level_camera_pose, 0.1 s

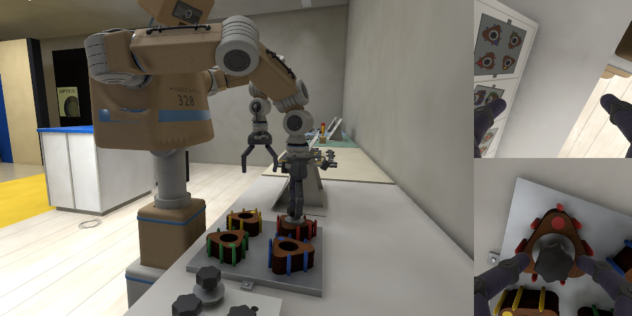R 158 262 698, 0 100 0, -3 0 -100, 49, tips 0 -33 146, 0 33 146. L 86 217 1013, 0 100 0, -99 0 -12, 102, tips 0 60 146, 0 -59 147. Base. Camera 352, 0 17 99, 100 0 0
R539566424500600500497500400049t500500500i500500500 L522554503500600500401500488102t500500500i500500500 B500500500

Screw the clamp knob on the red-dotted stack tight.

R539566425500600500541500409027t500512500i500488500 Li500499500
